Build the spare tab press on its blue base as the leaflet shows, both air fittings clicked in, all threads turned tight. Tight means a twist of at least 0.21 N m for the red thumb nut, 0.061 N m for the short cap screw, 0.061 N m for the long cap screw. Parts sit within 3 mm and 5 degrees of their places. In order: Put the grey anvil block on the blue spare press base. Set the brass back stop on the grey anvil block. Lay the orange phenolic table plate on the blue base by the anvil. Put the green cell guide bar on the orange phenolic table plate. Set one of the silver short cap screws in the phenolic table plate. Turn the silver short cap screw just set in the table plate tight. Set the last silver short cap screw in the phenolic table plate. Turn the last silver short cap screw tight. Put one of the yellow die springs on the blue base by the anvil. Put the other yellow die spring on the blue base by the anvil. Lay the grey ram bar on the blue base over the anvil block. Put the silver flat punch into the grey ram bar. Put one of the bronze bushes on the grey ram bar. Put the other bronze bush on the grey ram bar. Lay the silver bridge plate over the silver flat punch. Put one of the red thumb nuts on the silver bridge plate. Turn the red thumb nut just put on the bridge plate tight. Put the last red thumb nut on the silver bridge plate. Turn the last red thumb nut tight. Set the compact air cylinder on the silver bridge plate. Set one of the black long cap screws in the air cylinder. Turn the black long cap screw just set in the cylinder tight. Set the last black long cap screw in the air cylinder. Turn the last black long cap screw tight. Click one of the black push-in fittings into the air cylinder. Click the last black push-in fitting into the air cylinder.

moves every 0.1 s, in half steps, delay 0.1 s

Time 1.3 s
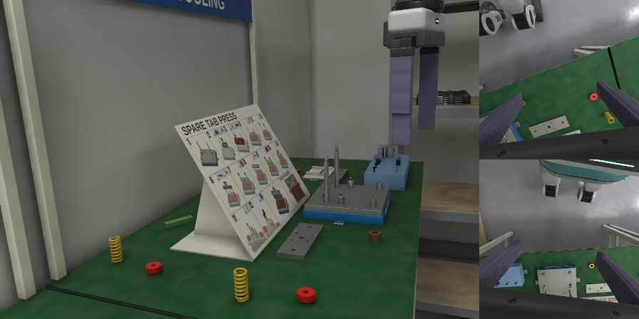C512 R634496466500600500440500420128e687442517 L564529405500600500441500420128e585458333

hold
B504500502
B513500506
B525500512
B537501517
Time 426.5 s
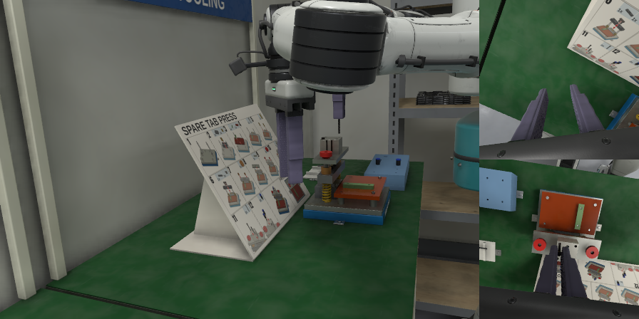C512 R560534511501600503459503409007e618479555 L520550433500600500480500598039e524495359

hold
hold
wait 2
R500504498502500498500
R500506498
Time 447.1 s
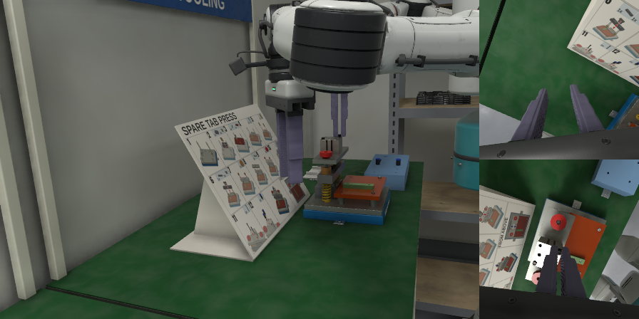C512 R561546511500600500595500467006e622470554 L520550433500600500480500598039e524495359

R500500498498536500500
hold
hold
R500500498500498500510
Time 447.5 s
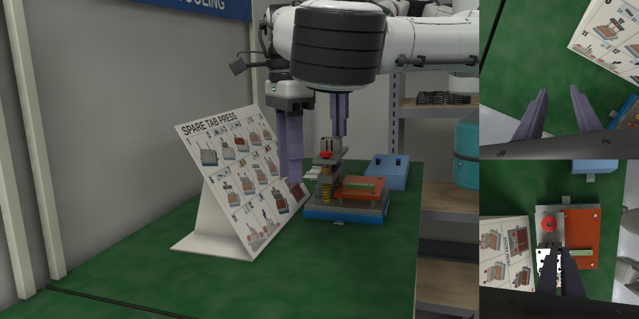C512 R560546511500600500583500444006e622468554 L520550433500600500480500598039e524495359

R500500498500498500508
hold
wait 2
R500502502500500500500
R500500502500490500500
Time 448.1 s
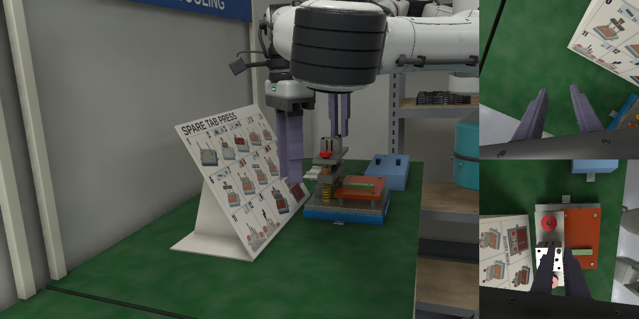C512 R560546511500600500583500445014e622468554 L520550432500600500480500598039e524495358

R500500502500450500500
R500500500500412500500
R500500500500396500500
R500500500500392500500e498512504
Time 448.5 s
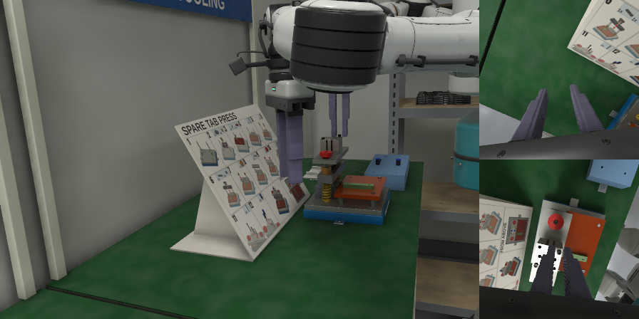C512 R561546511500600500597500477014e622471554 L520550433500600500480500598039e524495359

R500500500500392500500
R500500500500392500500
R500500500500392502500
R500500500500392502500
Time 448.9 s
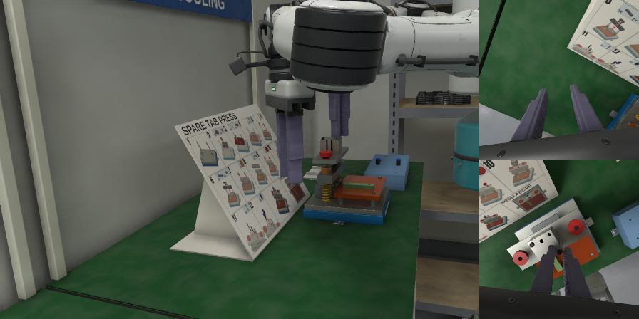C512 R561546511500600500584500555014e621474555 L520550433500600500480500598039e524495359

R500500500500392500500
R498500500500392500500
R500502500500392500500
R500500500500392500500
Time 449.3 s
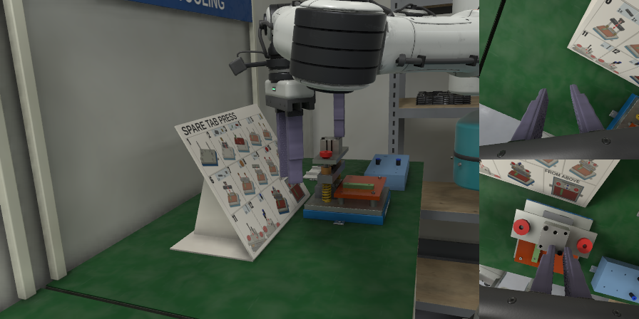C512 R560546511500600500517500599014e621478557 L520550433500600500480500598039e524495359

R500500500500392500500e500506502
R500500500500392502500
R500500500500392500500
R500500500500392500500
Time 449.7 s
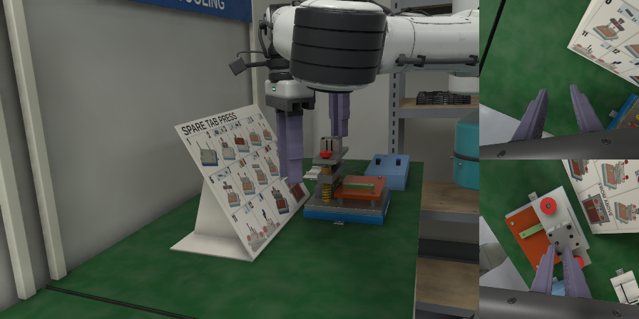C512 R560546511500600500439500580014e620480557 L520550433500600500480500598039e524495359

R500500500500392500500
R500500500500392500500
R500500500500392500500
R500500500500392500500
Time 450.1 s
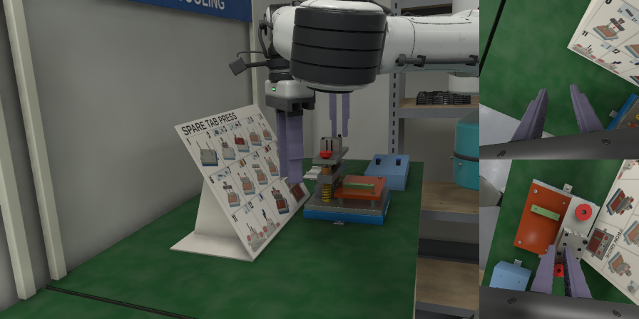C512 R560546511500600500401500510014e620484557 L520550433500600500480500598039e524495359

R500500500500392500500e500502500
R500502500500392500500
R500500500500394500500
R500500500500394500500
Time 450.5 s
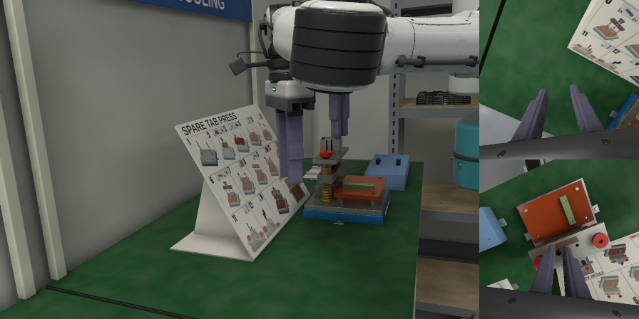C512 R560546511500600499425500434014e620485558 L520550433500600500480500598039e524495359

R500500500500392500500
R500500500500392500500
R500500500500392500500
R500500500500402502500
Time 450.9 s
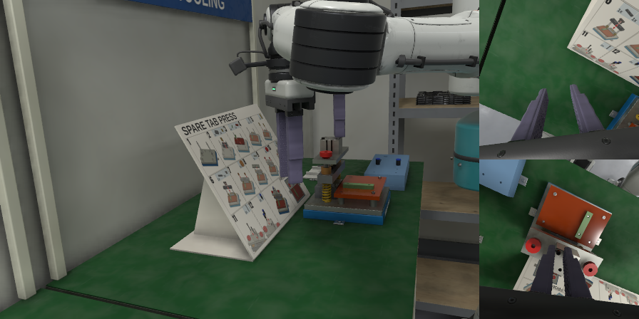C512 R560546511500600499496499400014e619488558 L520550433500600500480500598039e524495359

R500500500500442502500
R500500500502480500500
R500500500
hold
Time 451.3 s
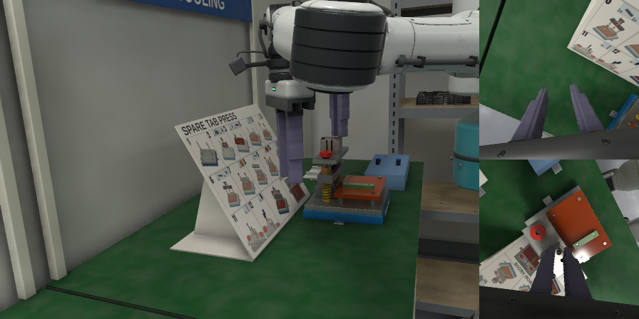C512 R560546511500600500542500409014e619489558 L520550433500600500480500598039e524495359

R500500500500502500485
hold
hold
hold
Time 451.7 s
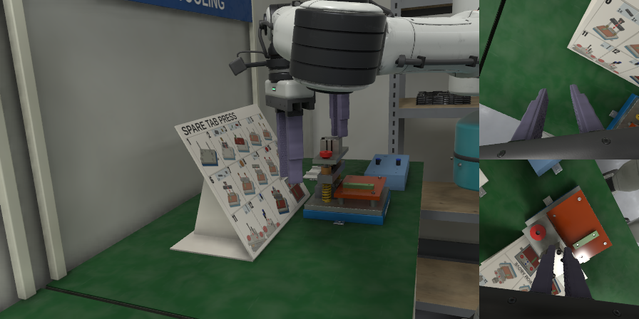C512 R560546511500600500541500409014e619489557 L520550433500600500480500598039e524495359

hold
hold
R502500498500510500500
R502500498500548500500
R502502498498588500500e504488502
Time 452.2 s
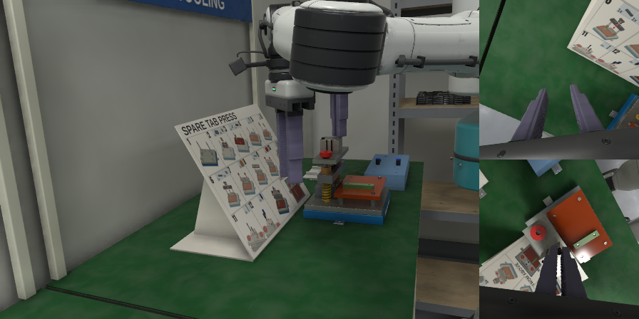C512 R560546511500600500538500408007e619489557 L520550433500600500480500598039e524495359

R502502498498606500500
R502502498500608500500
R502502498500608500500
R502502498498610500500
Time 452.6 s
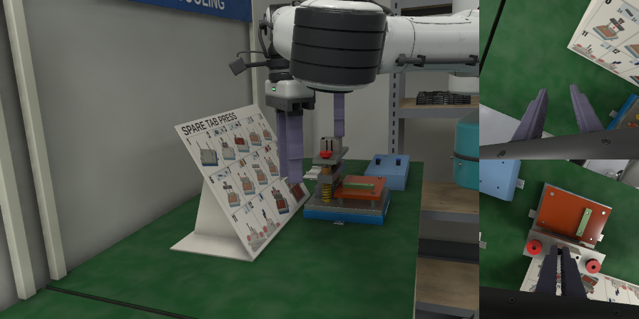C512 R560546511500600501467500406007e619487557 L520550433500600500480500598039e524495359

R502502498498610500500
R500502498498608500500
R500502496498608500500e502484498
R500502496498610500500
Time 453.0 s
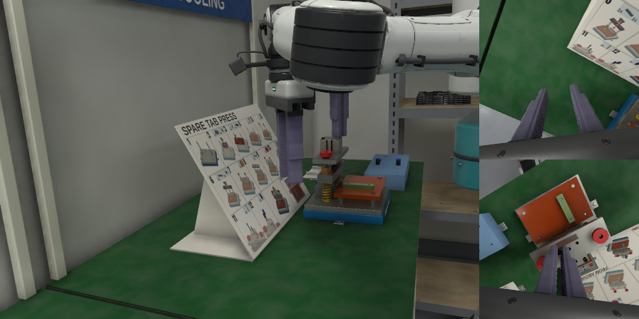C512 R560546512500600501409500459007e619485557 L520550433500600500480500598039e524495359

R500502496498610500500
R500502496498608500500
R500502496500608500500
R500502496500608500500
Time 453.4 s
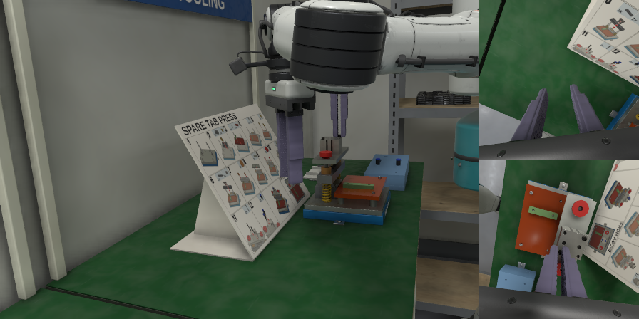C512 R561546512500600501408500539007e620482557 L520550433500600500480500598039e524495359

R498502496500608502500
R498502496498610502500
R498502498498610502500
R498502498500608500500e504482498
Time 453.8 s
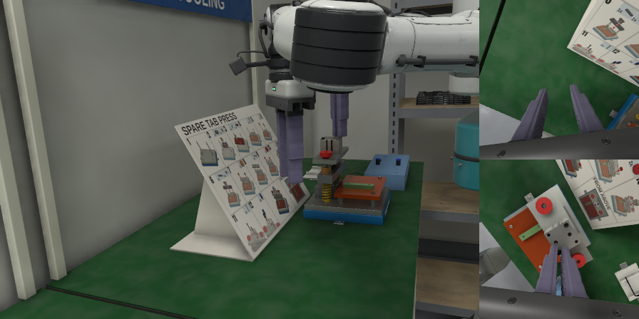C512 R561546511500600501466500594007e620480557 L520550433500600500480500598039e524495359

R498502498500608500500
R498502498500610502500
R498502498500610502500
R498502498500608500500
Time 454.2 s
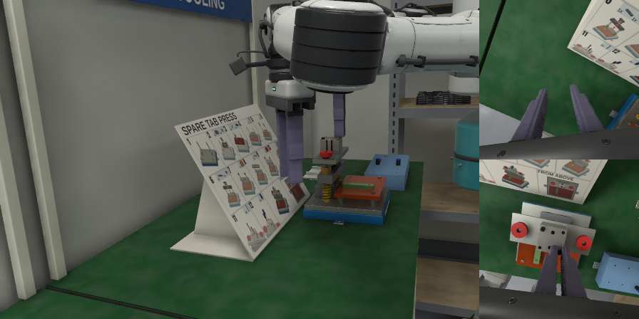C512 R561546511500600500545500589007e621477556 L520550433500600500480500598039e524495359

R498502498500608500500
R498502498500608500500e503476494
R498502500500608500500
R500502500500608500500
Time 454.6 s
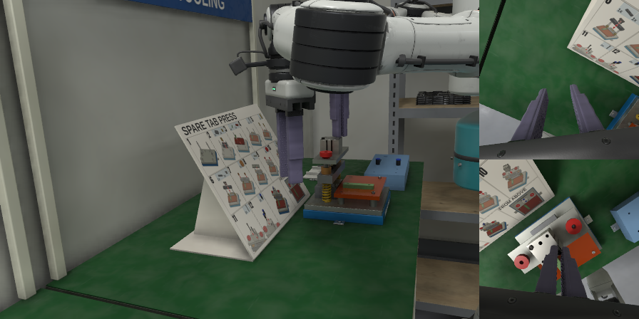C512 R561546511501600500596500528007e621473555 L520550433500600500480500598039e524495359

R500502500500608500500
R500502500500598500500
R500502500500560500500
hold
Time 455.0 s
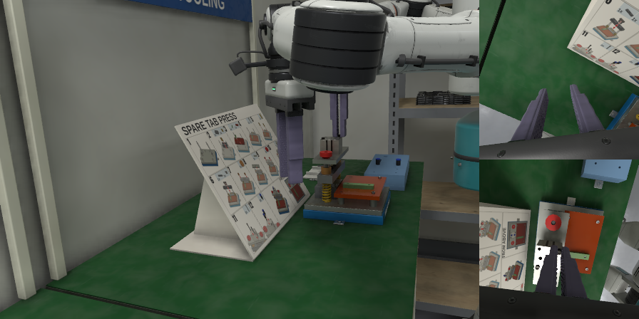C512 R560546511500600500587500451007e622469554 L520550433500600500480500598039e524495359

hold
R500502500500498500510
R500502500500498500508
hold
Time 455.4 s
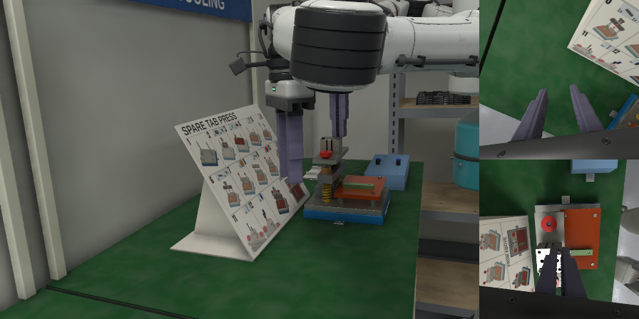C512 R560546511500600500583500444007e622468554 L520550433500600500480500598039e524495359

hold
hold
R500500500500472500500
R500500500500428500500
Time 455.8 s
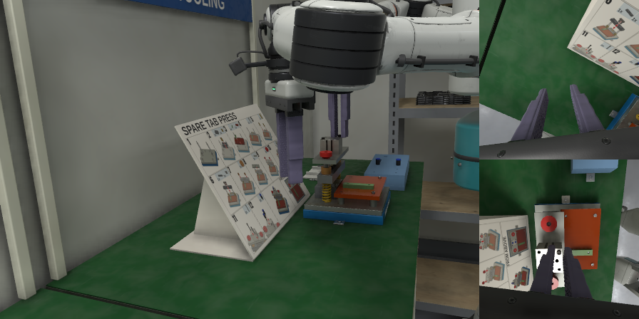C512 R560546511500600500583500444015e622469554 L520550433500600500480500598039e524495359

R500500500500400502500
R500500500500394502500
R500500500500392500500
R500500500500392500500
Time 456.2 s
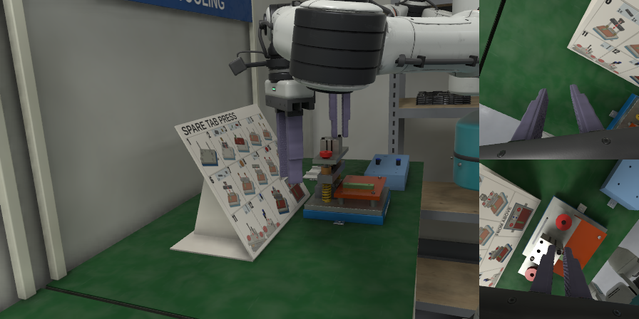C512 R561546511500600500600500506015e621472555 L520550433500600500480500598039e524495359

R498500500500392500500
R500500500500392500500
R500500500500392500500e498510502
R500500500500392500500
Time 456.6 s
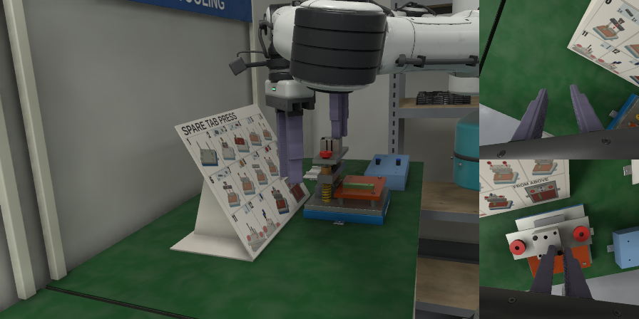C512 R560546511500600500563500577015e621477556 L520550433500600500480500598039e524495359

R500500500500392500500
R500500500498392500500
R500500500500392500500
R500500500500392502500
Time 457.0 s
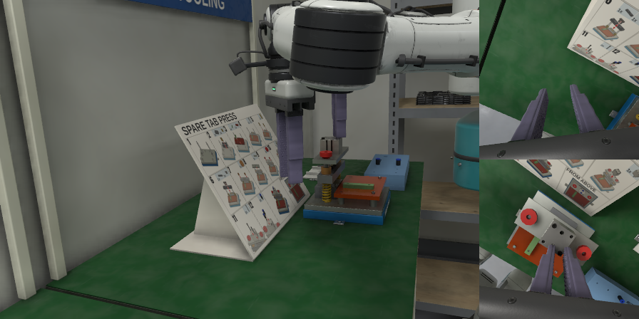C512 R560546511501600499487501599015e620480557 L520550433500600500480500598039e524495359

R502502498500392500500
R500500500500392500500e500506502
R500500500500392500500
R500500500500392500500
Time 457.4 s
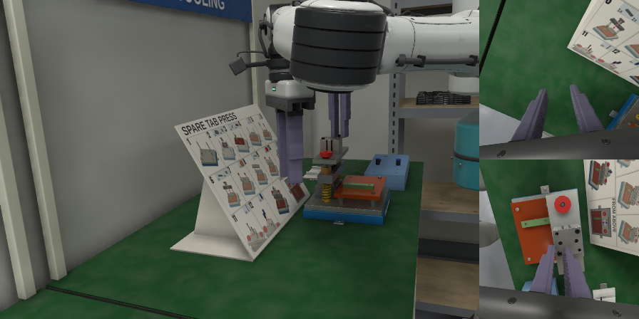C512 R561546511500600500418500558015e620482557 L520550433500600500480500598039e524495359

R500500500500392500500
R500500502500392500500
R500500500500392500500
R500500500500392500500
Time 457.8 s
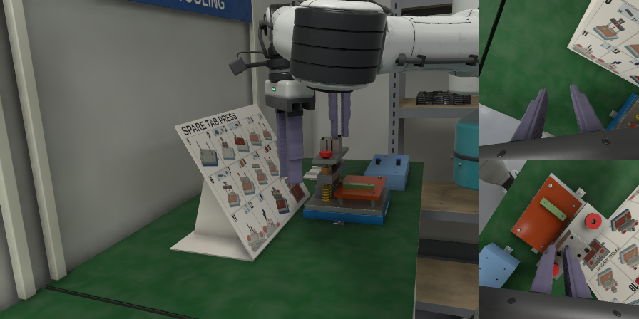C512 R561546511500600500402500480015e620485557 L520550433500600500480500598039e524495359

R500500500500392500500
R500500500500392500500
R500500500500394500500e498502498
R500502500502392500500
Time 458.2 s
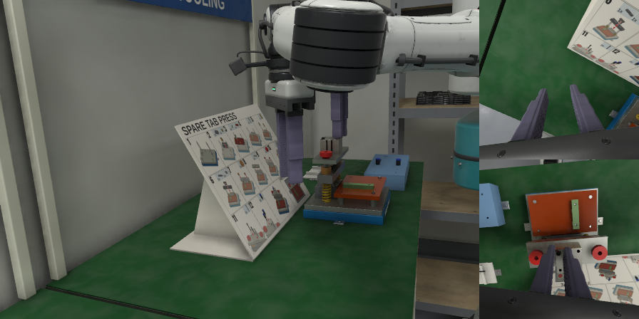C512 R561546511500600500448500415015e619488558 L520550433500600500480500598039e524495358

R500500500502392500500
R500500500500392500500
R500500500500420500500
R500500500500464500500
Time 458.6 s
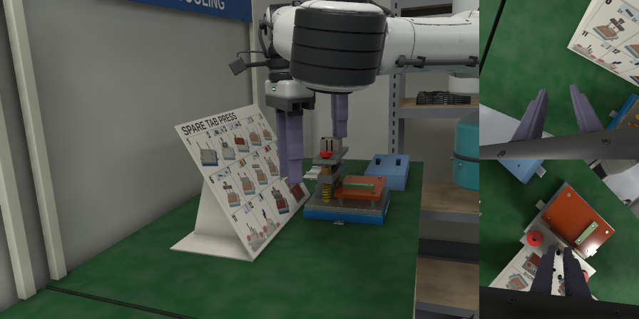C512 R561546511500600500526500404015e619489558 L520550433500600500480500598039e524495359

hold
hold
R500500500500502500485
hold
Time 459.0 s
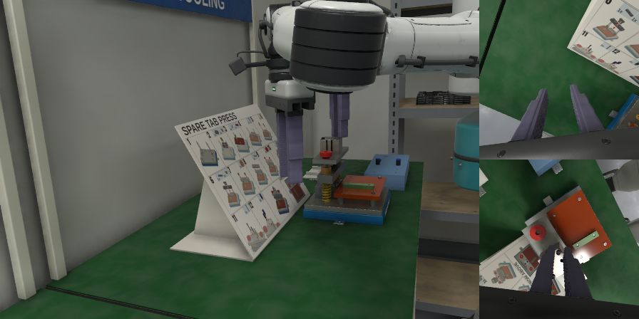C512 R561546511500600500541500409015e619489558 L520550433500600500480500598039e524495359

hold
hold
hold
hold
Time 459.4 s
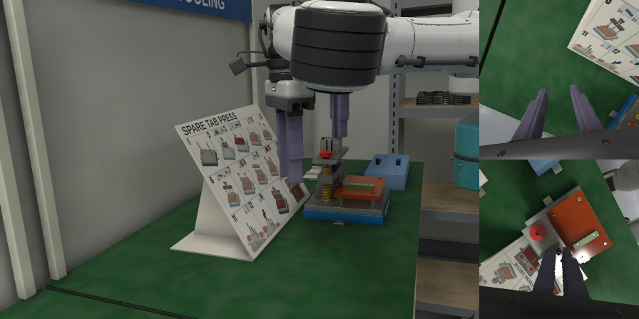C512 R560546511500600500541500409007e619489558 L520550433500600500480500598039e524495359

R500500498500510500500
R500500498500550500500
R500500498500588500500
R500500498500604500500e502488500
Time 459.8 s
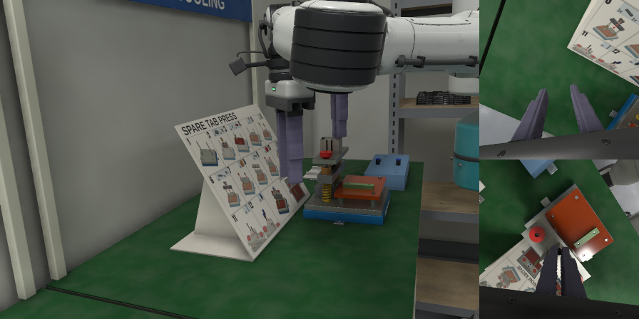C512 R560546511500600500525500403006e619489558 L520550433500600500480500598039e524495359

R500500498500608500500
R500500498500608500500
R500500498498608500500
R500500498498608500500
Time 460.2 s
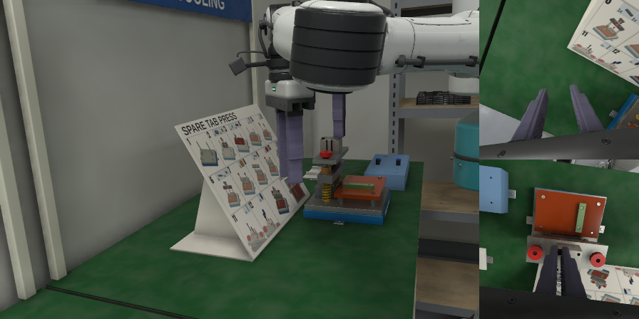C512 R560546511500600501448501415006e619487557 L520550433500600500480500598039e524495359

R500500498498608500500
R500500498500608500500e502488500
R500500498500608500500
R500500496498608500500
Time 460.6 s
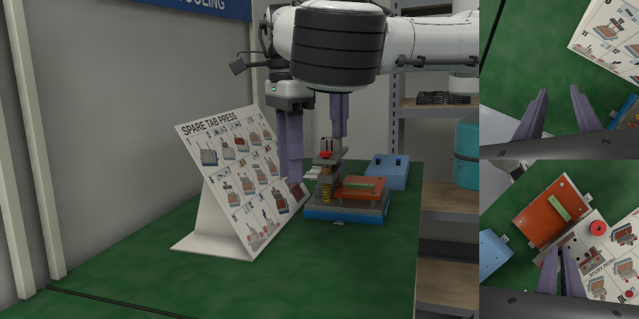C512 R561546512500600500402500480006e619485557 L520550433500600500480500598039e524495359

R500500496498608500500e504486500
R500500496500606500500
R500500498500606500500
R500500498498608502500
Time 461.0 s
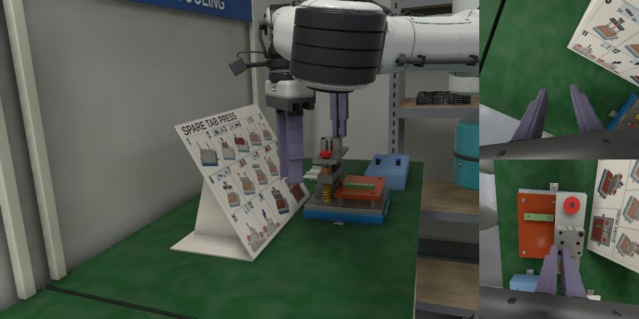C512 R561546511500600500418500557006e620482557 L520550433500600500480500598039e524495359

R498500498498608502500
R498500498500608500500
R498500498500608500500e502482496
R498500498500608500500
